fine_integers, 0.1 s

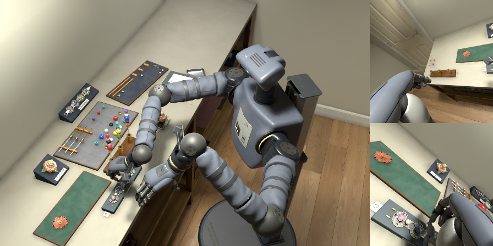R 631 -18 75, 2 -3 -100, 80 -60 3, 0, tips 18 35 106, 19 56 109, 7 44 64, -10 42 58, -22 41 52. L 532 301 374, 0 0 -100, -100 0 0, 96, tips 15 12 123, 21 -106 124, 4 -106 125, -13 -107 122, -28 -104 102. Base. Camera 676 1073 1420, -20 -69 -69, -96 27 1
63066,-1774,7523,27812,13855,134,50,1785,3487,10631,1893,5637,10857,664,4437,6409,-1038,4162,5770,-2154,4067,5241,53174,30096,37412,22216,-22202,-7,9600,1508,1201,12308,2108,-10566,12423,401,-10619,12530,-1251,-10691,12154,-2812,-10437,10222,0,0,0

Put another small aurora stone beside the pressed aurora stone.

64138,-592,5532,27951,13700,264,0,1832,3834,10437,1918,5318,10652,665,4443,6407,-1056,4181,5752,-2099,4014,5294,53135,30058,37411,22211,-22200,3,9600,1508,1201,12308,2108,-10566,12423,401,-10619,12530,-1251,-10691,12154,-2812,-10437,10222,-31,0,2
